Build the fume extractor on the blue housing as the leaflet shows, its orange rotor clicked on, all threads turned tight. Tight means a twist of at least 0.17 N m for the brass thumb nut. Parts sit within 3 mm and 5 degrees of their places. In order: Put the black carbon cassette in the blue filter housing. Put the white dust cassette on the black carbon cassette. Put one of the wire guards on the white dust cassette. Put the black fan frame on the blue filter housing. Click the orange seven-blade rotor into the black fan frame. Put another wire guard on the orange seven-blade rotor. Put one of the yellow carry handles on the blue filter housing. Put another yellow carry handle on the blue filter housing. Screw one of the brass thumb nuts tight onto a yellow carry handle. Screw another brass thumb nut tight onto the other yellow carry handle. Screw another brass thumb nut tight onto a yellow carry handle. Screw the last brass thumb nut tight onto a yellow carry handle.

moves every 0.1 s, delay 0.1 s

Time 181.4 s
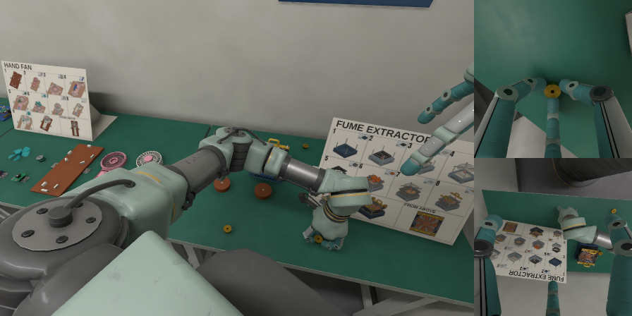C547 R577553303500600500421500562142t500418647i571541647m429541647e613512245 L561656316500600500532500595021t500518647i517491647m484491647e496589341 E538546

L500481499
L499474500
L496471505500494500500
L492470514500487500500
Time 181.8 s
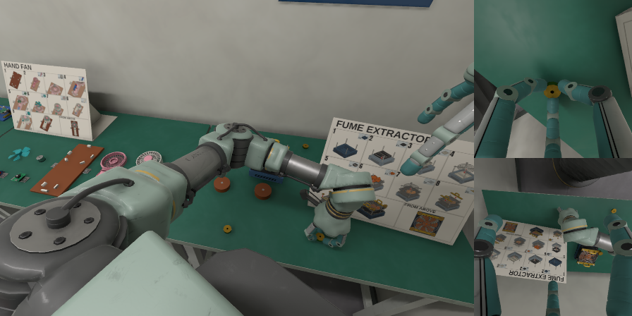C547 R577553303500600500421500562142t500418647i571541647m429541647e612512245 L561650316500600500531500595019t500517646i516491646m485491646e496585343 E538546

L486472528500474500500
L481472541500463500500
L477473552500453500500
L474474559500446500500
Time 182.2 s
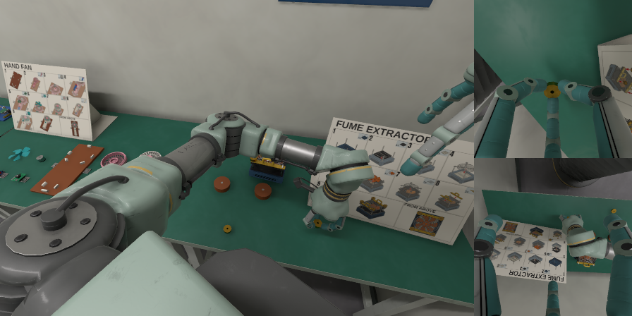C547 R577553303500600500421500562142t500418647i571541647m429541647e612512245 L557641326500600500500500600019t500517646i516491646m485491646e488580347 E538546

L472475562500442500500
L471477564500441500500e468489511
L471478564500441500500e471486510
L471479565500440500500
